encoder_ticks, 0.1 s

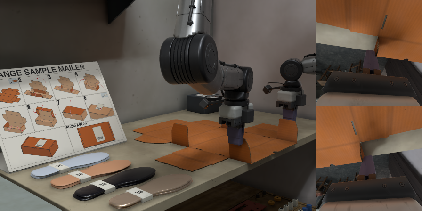R joints -28 28 -27 115 10 -77 21, 165 -225 869, 0 0 -100, 25 -97 0, 0. L joints -22 24 -56 113 -5 -82 74, 84 88 868, 0 0 -100, 25 -97 0, 0. Torso joints 596. Base. Camera -760 857 1193, 84 -51 -20, -52 -85 -1
1731,2371,1742,3356,2158,1171,2286,0,1803,2322,1413,3334,1989,1119,2892,0,596,0,0,2048

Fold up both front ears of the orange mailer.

1736,2328,1708,3349,2109,1156,2303,0,1823,2263,1401,3295,1972,1100,2888,0,596,0,0,2048
